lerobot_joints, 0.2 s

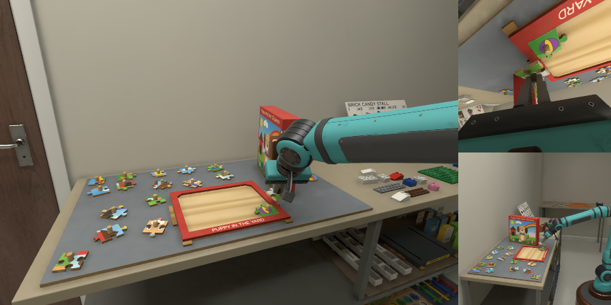R joints -36 -12 118 -29 44 49, 571 281 80, 62 3 -79, -5 100 0, 10. Camera -70 429 400, 95 0 -31, 0 -100 1
{"j1.pos": -36.3, "j2.pos": -11.7, "j3.pos": 118.4, "j4.pos": -29.3, "j5.pos": 44.1, "j6.pos": 49.3, "grip.pos": 9}

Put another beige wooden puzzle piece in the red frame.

{"j1.pos": -39.8, "j2.pos": -7.2, "j3.pos": 114.9, "j4.pos": -33.4, "j5.pos": 46.6, "j6.pos": 58.1, "grip.pos": 0}
